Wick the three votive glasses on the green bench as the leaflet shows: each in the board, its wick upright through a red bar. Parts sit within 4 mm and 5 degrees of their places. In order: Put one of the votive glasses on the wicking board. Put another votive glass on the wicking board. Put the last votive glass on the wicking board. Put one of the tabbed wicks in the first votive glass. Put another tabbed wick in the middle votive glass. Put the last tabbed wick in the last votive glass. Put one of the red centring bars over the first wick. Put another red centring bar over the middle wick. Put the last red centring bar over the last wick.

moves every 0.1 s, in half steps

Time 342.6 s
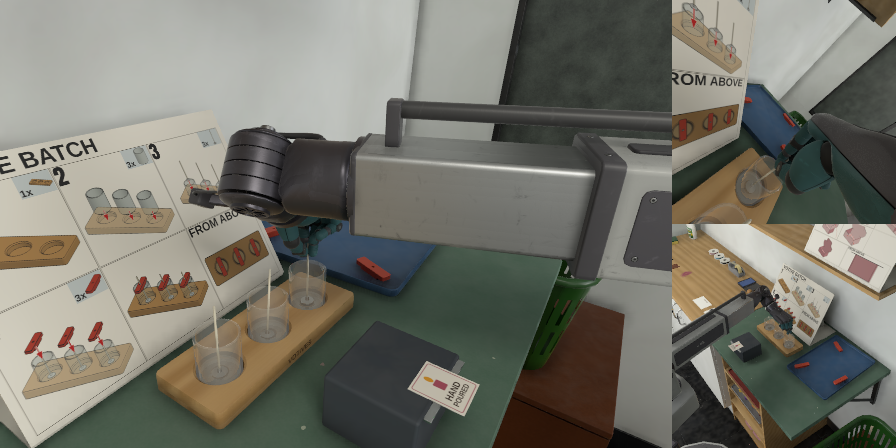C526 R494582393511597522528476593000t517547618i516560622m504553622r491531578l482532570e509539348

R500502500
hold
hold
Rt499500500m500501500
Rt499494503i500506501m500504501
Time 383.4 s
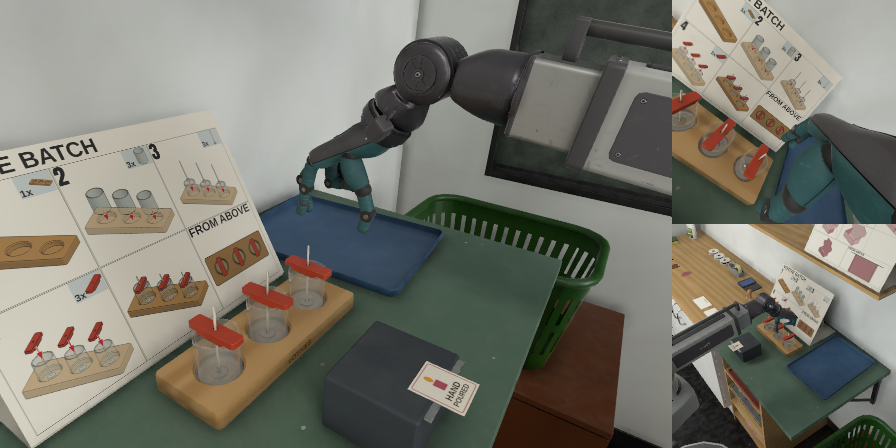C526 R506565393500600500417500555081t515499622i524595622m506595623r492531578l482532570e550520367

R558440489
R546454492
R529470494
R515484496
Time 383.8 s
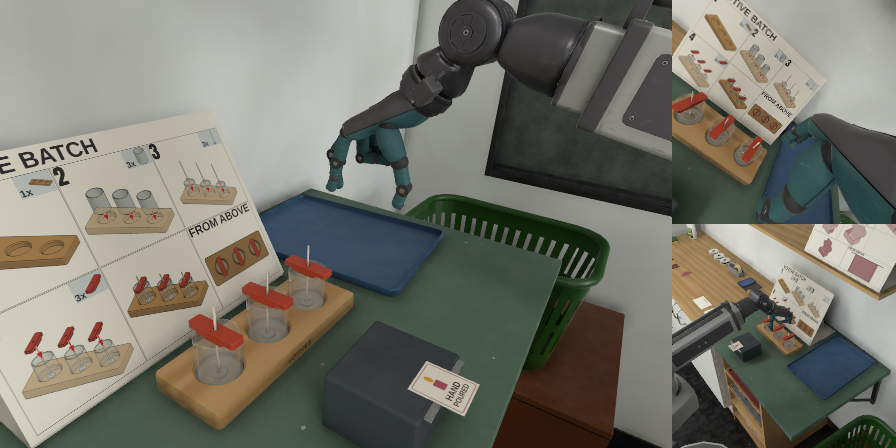C526 R515556391500600500417500555081t515499622i524595622m506595623r492531578l482532570e559512365

hold
hold
hold
hold
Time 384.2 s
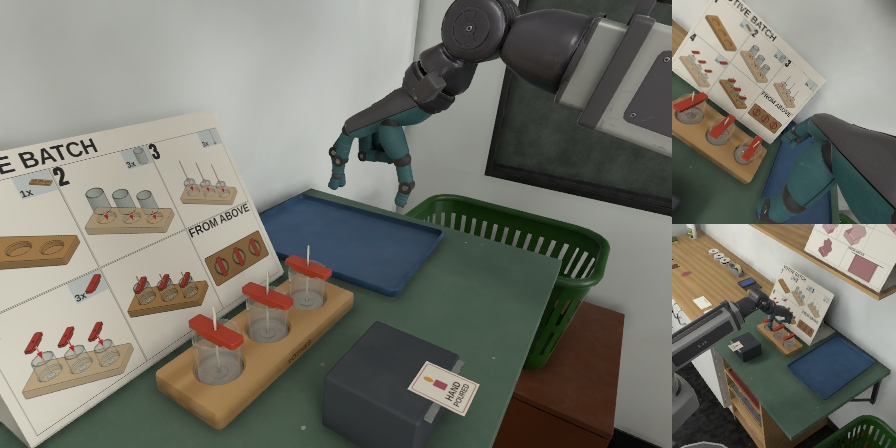C526 R515556391500600500417500555081t515499622i524595622m506595623r492531578l482532570e560511365

hold
hold
hold
hold
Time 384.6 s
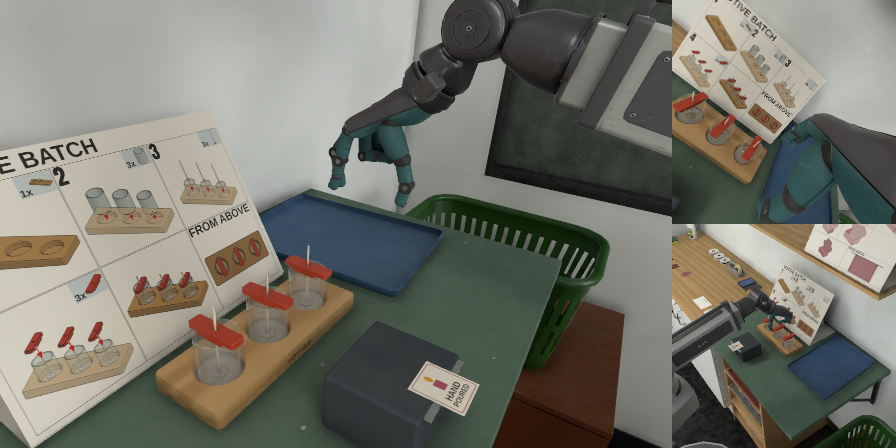C526 R515556391500600500417500555081t515499622i524595622m506595623r492531578l482532570e560511365

hold
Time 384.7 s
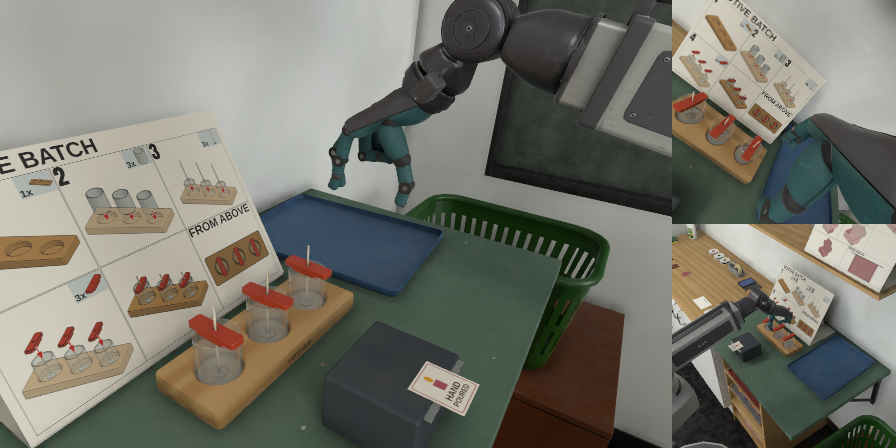C526 R515556391500600500417500555081t515499622i524595622m506595623r492531578l482532570e560511365

hold
hold
hold
R499500502
done
